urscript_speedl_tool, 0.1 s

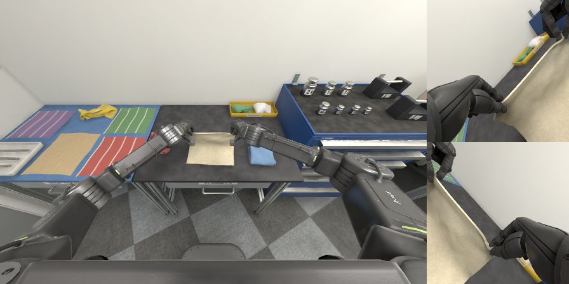R 100 518 494, -9 94 34, -25 -35 90, 0, tips 12 33 106, 20 40 105, 7 44 107, -9 36 47, -19 35 43. L -110 518 493, 9 94 34, -24 35 -91, 0, tips 14 -33 106, 21 -43 106, 2 -40 105, -9 -36 47, -18 -35 43. Base. Head 0 50. Camera 1447, 0 77 64, 100 0 0

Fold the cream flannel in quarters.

speedl(in_tool([0.007, -0.063, 0.012, -0.12, 0.05, 0.03]), a=5) # right
rq_move(255) # right
set_thumb([0.000, 0.000, 0.000]) # right
set_index([0.000, 0.000, 0.000]) # right
set_middle([0.000, 0.000, 0.000]) # right
set_ring([0.000, 0.000, 0.000]) # right
set_little([0.000, 0.000, 0.000]) # right
speedl(in_tool([0.012, 0.055, 0.025, 0.10, -0.03, 0.01]), a=5) # left
rq_move(255) # left
set_thumb([0.000, 0.000, 0.000]) # left
set_index([0.000, 0.000, 0.000]) # left
set_middle([0.000, 0.000, 0.000]) # left
set_ring([0.000, 0.000, 0.000]) # left
set_little([0.000, 0.000, 0.000]) # left
set_base([0.000, 0.000, 0.00])
set_head([0.00, 0.00])
